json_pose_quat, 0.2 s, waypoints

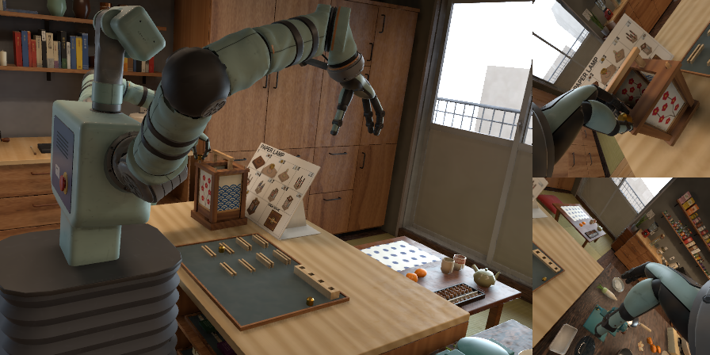R 379 -407 526, 0 0 -100, 100 0 0, 81, tips 13 -10 103, 18 89 104, 3 89 105. L 486 510 246, 0 0 -100, -98 20 0, 11, tips 11 -28 105, 18 -51 105, 3 -53 105. Base. Camera -251 -1069 664, 53 80 -27, 84 -53 8
{"right": {"position": [0.379, -0.407, 0.526], "rotation": [0.001, 0.708, 0.706, 0.002], "gripper": 0.081, "thumb": [0.013, -0.010, 0.103], "index": [0.018, 0.089, 0.104], "middle": [0.003, 0.089, 0.105]}, "left": {"position": [0.486, 0.510, 0.246], "rotation": [0.000, 0.632, -0.775, -0.003], "gripper": 0.011, "thumb": [0.011, -0.028, 0.105], "index": [0.018, -0.051, 0.105], "middle": [0.003, -0.053, 0.105]}, "base": [0.000, 0.000, 0.000]}

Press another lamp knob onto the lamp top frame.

{"right": {"position": [0.379, -0.407, 0.525], "rotation": [-0.001, 0.707, 0.707, 0.000]}, "left": {"position": [0.486, 0.510, 0.242], "gripper": 0.000, "thumb": [0.011, -0.041, 0.102], "index": [0.017, -0.045, 0.103], "middle": [0.003, -0.047, 0.103]}}
